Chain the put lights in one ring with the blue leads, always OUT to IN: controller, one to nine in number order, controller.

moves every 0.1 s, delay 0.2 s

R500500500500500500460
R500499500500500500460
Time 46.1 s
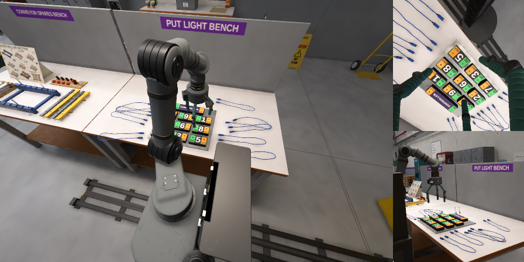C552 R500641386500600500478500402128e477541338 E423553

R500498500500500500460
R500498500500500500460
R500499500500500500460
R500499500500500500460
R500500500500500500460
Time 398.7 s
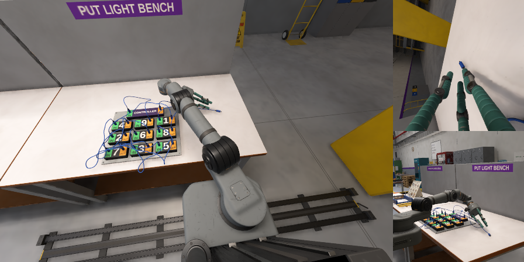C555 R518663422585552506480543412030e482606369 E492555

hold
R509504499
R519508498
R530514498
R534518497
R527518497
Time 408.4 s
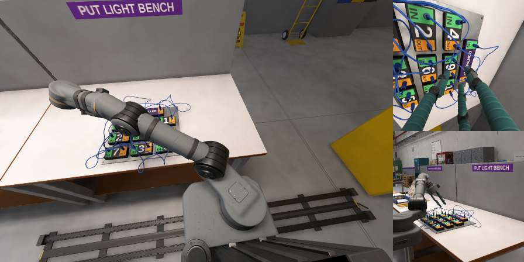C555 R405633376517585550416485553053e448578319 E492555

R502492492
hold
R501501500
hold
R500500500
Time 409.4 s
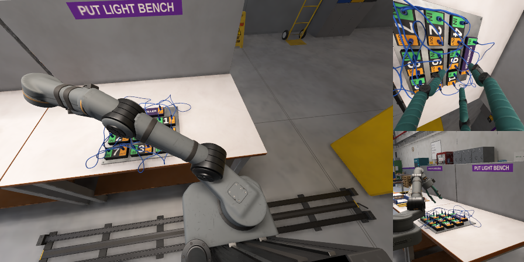C555 R406625369518585550417486553070e448574316 E492555

hold
hold
hold
hold
hold
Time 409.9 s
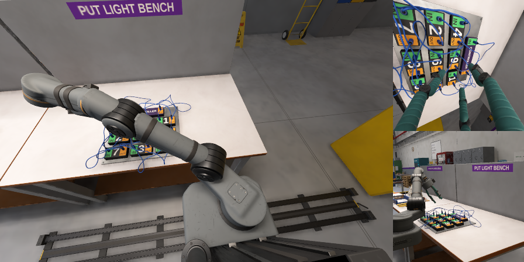C555 R406625369518585550417486553070e448574316 E492555

done
